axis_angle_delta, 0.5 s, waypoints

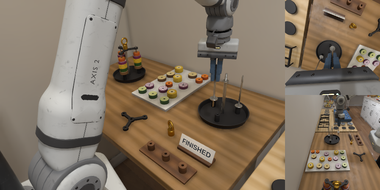R 566 110 1053, -1 0 -100, -58 81 1, 5. Base. Camera 72 -319 1393, 39 76 -52, 85 -52 -11

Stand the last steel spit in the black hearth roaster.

position: 2.2 -0.2 -2.2; rotation: -0.33 -0.66 -0.68 1.1; gripper: 0.0
base: 0.1 0.0 0.0
